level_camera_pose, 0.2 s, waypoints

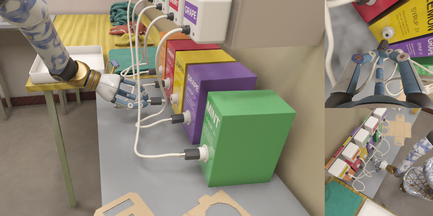R -44 406 689, 89 45 12, 34 -45 -83, 4, tips 0 -9 148, 9 5 144, -8 7 149. Camera 474, 2 53 85, 100 -4 0
R489601422589545512534455417004t500500500i500500500m500500500

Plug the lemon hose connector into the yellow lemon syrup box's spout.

R491601422589545512534455417000t500513494i495498497m515489492
